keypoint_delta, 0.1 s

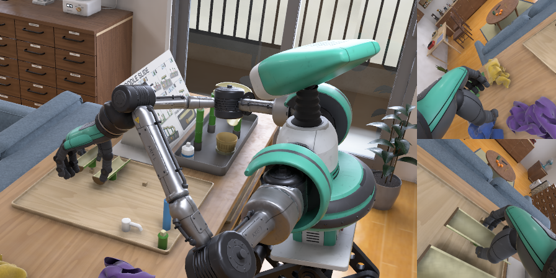R -301 902 1517, 0 100 0, -94 0 34, 37, tips 15 18 125, 24 70 126, 6 70 126, -10 40 66, -21 39 60. L -193 605 949, 0 100 1, 95 0 -32, 50, tips 15 -14 124, 21 -79 126, 4 -80 125, -12 -80 122, -27 -82 109. Base. Camera 975, 4 47 88, 100 -9 0

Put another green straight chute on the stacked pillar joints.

R500446499483501507518501494t503530491i498487496m500485494r500500497l500500497 L501500500503500498495499501t500501500i500500500m500500500r500500500 B500500500
